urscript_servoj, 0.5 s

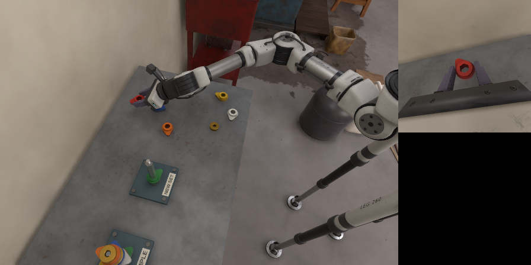R joints 25 88 -95 90 -138 52 63, 931 252 99, 75 27 -60, 35 -94 1, 43. Torso joints 598. Base. Camera 448 601 753, 29 -46 -84, -82 -58 4
servoj([0.4373, 1.5357, -1.6496, 1.5739, -2.4103, 0.9163, 1.0964])
rq_move(155)
set_torso([0.598])
set_base([0.000, 0.000, 0.0000])

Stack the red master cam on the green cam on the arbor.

servoj([0.4922, 1.6256, -1.6435, 1.6522, -2.0606, 0.6766, 0.6870])
rq_move(178)
